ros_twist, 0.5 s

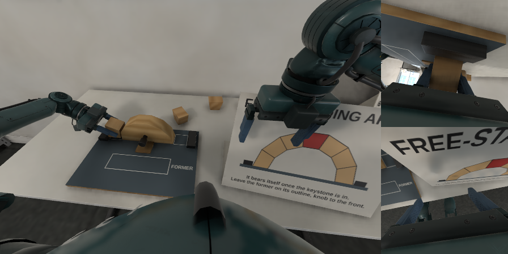R 327 -154 208, 0 0 -100, 0 -100 0, 110. L 470 345 38, -1 -82 -58, 100 -2 1, 50. Base. Camera 110 8 453, 69 7 -72, 9 -100 0

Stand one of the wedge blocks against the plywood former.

right_twist: {linear: {x: 0.000, y: 0.000, z: 0.000}, angular: {x: 0.00, y: 0.00, z: 0.00}}
right_gripper: {position: 0.110}
left_twist: {linear: {x: 0.001, y: -0.002, z: -0.018}, angular: {x: 0.00, y: 0.00, z: 0.00}}
left_gripper: {position: 0.040}
cmd_vel: {linear: {x: 0.000, y: 0.000}, angular: {z: 0.000}}
